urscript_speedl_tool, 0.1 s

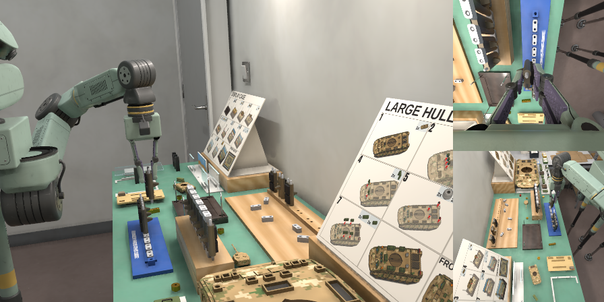R -214 282 1046, 1 100 1, -97 1 -25, 18. Base. Camera 1275, -1 22 98, 100 6 0

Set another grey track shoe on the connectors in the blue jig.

speedl(in_tool([0.005, 0.055, 0.193, 0.00, 0.00, 0.00]), a=5)
rq_move(255)
set_base([0.000, 0.000, 0.00])
